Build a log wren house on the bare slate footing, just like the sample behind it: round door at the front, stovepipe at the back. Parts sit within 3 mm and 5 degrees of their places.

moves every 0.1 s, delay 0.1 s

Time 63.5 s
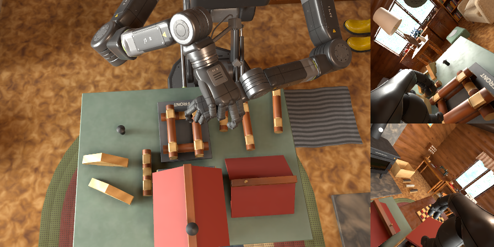C569 R530667323510594467550467420042t515518624i524575625m507575625r490540566l479539559e456678382 L518727346476595478596526508041t515482624i524425625m507425626r490460566l478460559e621705388

L501489501
L501496501
hold
hold
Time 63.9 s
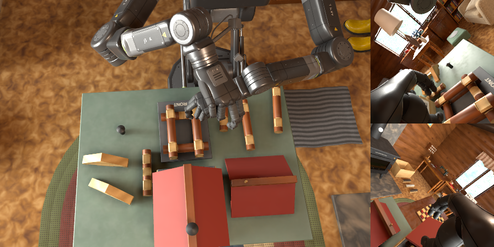C569 R530668323509594467550467420042t515518624i524575625m507575625r490540566l479539559e456678382 L518721346476595479596526508041t515482624i524425625m507425626r490460566l479461559e621702387

R493507501500497501500 L506498500502498502500
R485517501500493503500 L512497499505496504500
R477527500501488504500 L517497498508493507500
R473534500501485505500 L521497497511492509500e520507509
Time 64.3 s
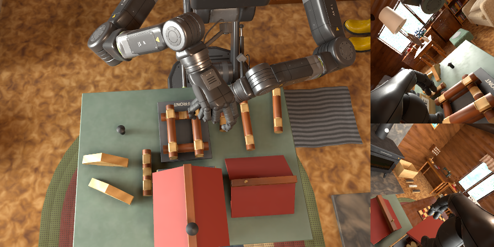C569 R525673323509594468556469424042t515518624i524575625m507575625r490540566l479539559e453681384 L521721346473595482595529513041t515482624i524425625m507424626r490460566l479461559e623703387

R469539500501484505500 L524497497512491510500
R468541500501483506500 L526497497513490510500
R468540500501483506500 L526497497513490510500
R468540500501483506500 L526497497512490510500
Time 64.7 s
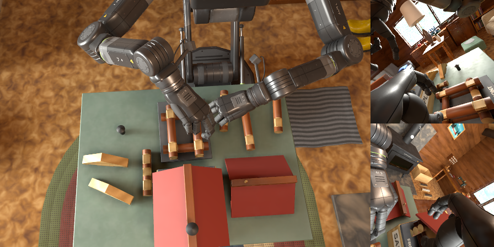C569 R512690323509596472575475439042t515518624i524575625m507575625r490540566l479539559e442691392 L530720344461592494586538532041t515482624i524425625m507424626r490460566l479461559e632707392

R467541500501483506500 L526498497512490510500
R468541500501483506500 L526498497513490510500
R468541500501483506500 L526497497513491510500
R468542500500483507500 L526497498512491511500
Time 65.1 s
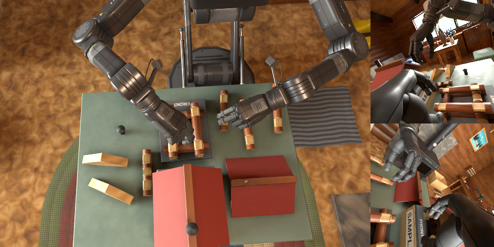C569 R498708323507597475590483459042t515518624i524575625m507575625r490540566l479539559e435697400 L540719343448585504574542552041t515482624i524425625m507424626r490460566l479461559e640711398

R467542500500483507500 L527498498512490511500
R468542500501483507500 L527498498513490510500
R468541500501483506500 L526498497513490510500
R470541500501483506500 L525498497512490510500
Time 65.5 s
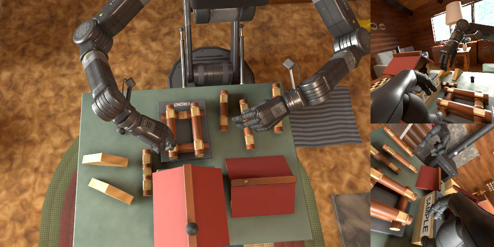C569 R484726322504597477598492483042t515518624i524575625m507575625r490540566l479539559e433702403 L551718342435575511559541569041t515482624i524425625m507424626r490460566l479461559e648715405

R473541500501485506500e504504497 L526498498512490510500e516503516
R478538501500488505500 L526498499513490510500e516501516
R485530501500492504500 L526498498513490511500e515502517
R493522501500496502500 L526498498513490511500
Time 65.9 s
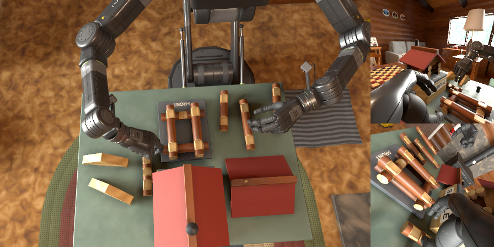C569 R473743322502598479600499503042t515518624i524575625m507575625r490540566l479539559e435704403 L561717340423562513542534584041t515482624i524425625m507424626r490460566l479461559e655717412

R498511501 L526498498512491510500
R500503501 L525498499512490510500
L525498499513490510500
L525498499513490510500
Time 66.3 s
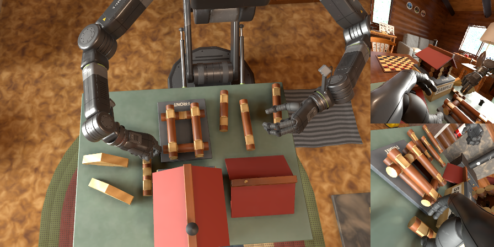C569 R472748322501598479600500505042t515518624i524575625m507575625r490540566l479539559e436706403 L571716339413547511524523594041t515482624i524425625m507424626r490460566l479461559e660717420

L525498499512491510500
L525498499512490511500
L525499499513490511500
L525498499513490510500
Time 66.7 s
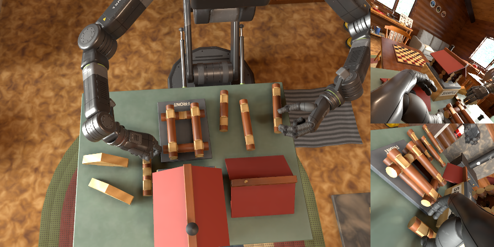C569 R472748322501598479600500505042t515518624i524575625m507575625r490540566l479539559e436706403 L582715338405532505507507600041t515482624i524425625m507424626r490460566l479461559e665717427

L524498499512490510500
L524498499512490510500
L524498499512490510500
L524498499512491510500e511487512
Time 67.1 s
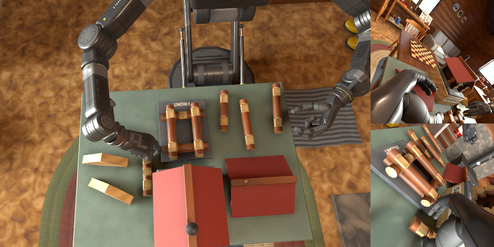C569 R472748322501598479600500505042t515518624i524575625m507575625r490540566l479539559e436706403 L592714337402517495493488599041t515482624i524425625m507424626r490460566l479461559e670714433

L522498500512491510500e511486511
L521497500511491509500
L516498500509493507500
L511498500506496505500
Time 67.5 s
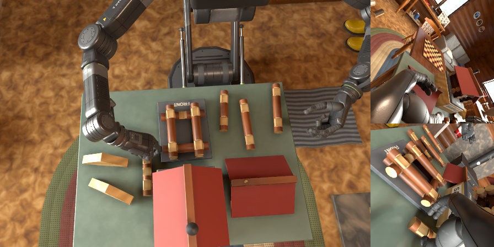C569 R472748322501598479600500505042t515518624i524575625m507575625r490540566l479539559e436706403 L601713336401505484483470594041t515482624i524425625m507424626r490460566l479461559e675709438

hold
L501499501501499501500
L500499501
hold
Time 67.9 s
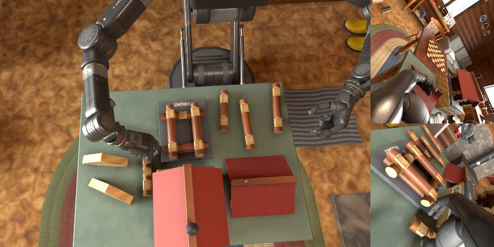C569 R472748322501598479600500505042t515518624i524575625m507575625r490540566l479539559e436706403 L603713335402503481481465592041t515482624i524425625m507424626r490460566l479461559e676707440

hold
hold
L499499501
hold
L499499501
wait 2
R500506499
R499513498
R500518498
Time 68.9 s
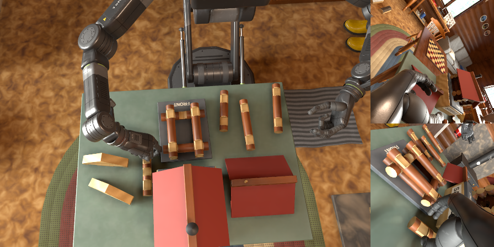C569 R472748322501598479600500505042t515518624i524575625m507575625r490540566l479539559e436706403 L603713335402503481481466592041t515482624i524425625m507424626r490460566l479461559e676707440

R500518497
R501516498
R500512498
hold
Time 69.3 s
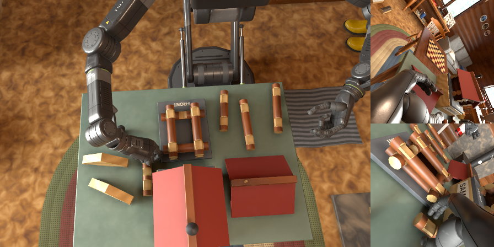C569 R472756321501598479600500505042t515518624i524575625m507575625r490540566l479539559e439709402 L603713335402503481481466592041t515482624i524425625m507424626r490460566l479461559e676707440

hold
R500499501
R500499501
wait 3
R501498501
hold
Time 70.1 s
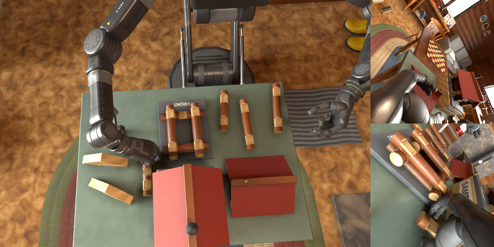C569 R472758320501598479600500505042t515518624i524575625m507575625r490540566l479539559e439710401 L603713335402503481481466592041t515482624i524425625m507424626r490460566l479461559e676707440

hold
hold
Rt500505500i500496500m500495500
hold
Ri500496500
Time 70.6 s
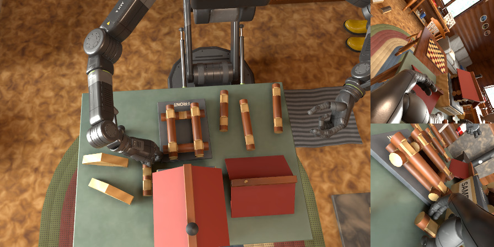C569 R472758320501598479600500505038t515520624i524573625m507573625r490540566l479539559e439710401 L603713335402503481481466592041t515482624i524425625m507424626r490460566l479461559e676707440

Rt500503500i500496500m500495500
Rt500503500i500496500
Rt500503500i500496500m500495500
Rt500503500i500496500m500495500
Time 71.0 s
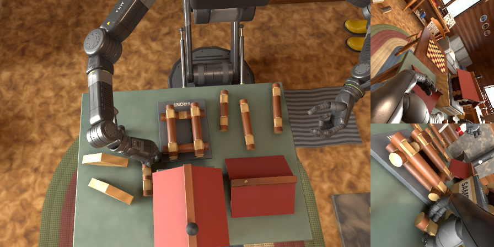C569 R472758320501598479600500505029t515524624i524568625m507568625r490540566l479539559e439710401 L603713335402503481481466592041t515482624i524425625m507424626r490460566l479461559e676707440

Rt500499500i500496500m499500500
Ri500495500m500501500
Rt500505499i500499499m500497499
Rt501514497i499497499m500493498r500501498l500500498
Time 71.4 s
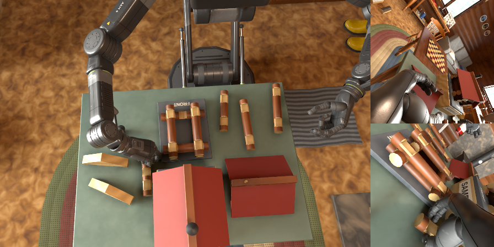C569 R472758320501598479600500505028t515522624i524564626m506567625r490540566l479539559e439710401 L603713335402503481481466592041t515482624i524425625m507424626r490460566l479461559e676707440

Rt502521495i499494498m500490497r500500497
R500493501i499492498l501500497
R500482502i499491497m499490496r500500497
R500470507502501499500r500500497l501501498
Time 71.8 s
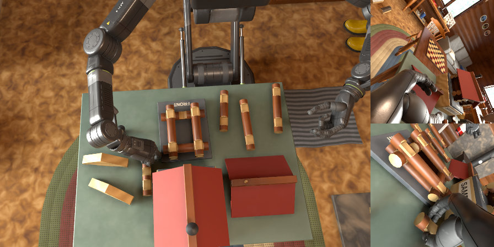C569 R472756320501598479600500505024t515526624i524565625m507566626r490540563l479539557e439710401 L603713335402503481481466592041t515482624i524425625m507424626r490460566l479461559e676707440

R501463515506504496500l500500498
R503462523509507494500r500500497l500500498
R504466528512509493500
R504471530514510492500i499492498r500501497l500501498e484492515
